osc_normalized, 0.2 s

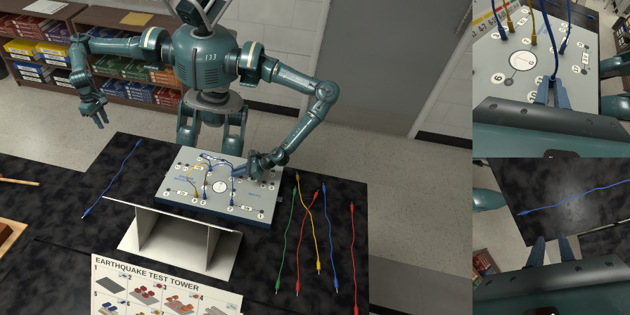R 362 -340 990, 1 15 -99, 100 -8 0, 26. L 361 231 860, 14 -82 -56, -99 -17 0, 12. Base. Camera 1206 443 1883, -66 -16 -73, -26 97 2

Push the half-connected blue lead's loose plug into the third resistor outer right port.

[0.000, 0.000, 0.000, 0.000, 0.000, 0.000, 0.52, 0.000, 0.000, 0.000, 0.000, 0.000, 0.000, 1.00, 0.000, 0.000, 0.000]
